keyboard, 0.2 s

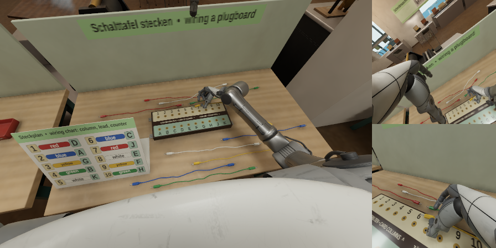R 80 629 515, -54 82 -19, -33 0 94, 14, tips 16 30 123, 18 72 124, 7 47 80, -11 43 71. L 13 137 440, 0 100 0, 18 0 -98, 73, tips 9 10 133, 16 -112 134, 6 -47 80, -11 -44 71. Base. Head -10 59. Camera 1498, 0 86 51, 100 0 0

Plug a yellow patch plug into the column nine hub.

R> a8 f15
